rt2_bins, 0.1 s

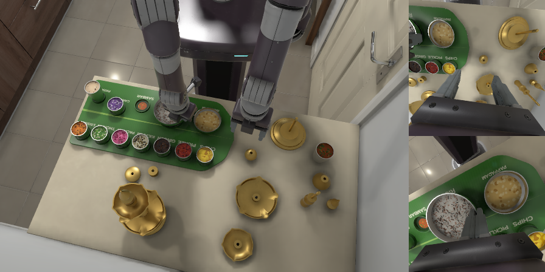R 275 -99 57, -19 5 -98, 38 92 -3, 4. L 377 104 196, 0 1 -100, 25 97 1, 70. Base. Camera 754 23 1007, -40 -5 -92, -9 100 -1

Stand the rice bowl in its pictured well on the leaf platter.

0 128 128 126 127 129 128 255 128 128 128 128 128 128 65 128 128 128
